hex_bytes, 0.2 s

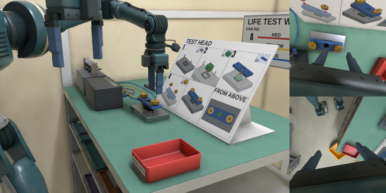R -136 69 525, 0 100 0, 46 0 89, 110. L 35 217 829, 0 100 0, 33 0 -94, 57. Base. Camera 1178, 0 29 96, 100 1 0

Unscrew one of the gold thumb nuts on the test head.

8008008008008008000007FB8158517F97FECA27AC800800800
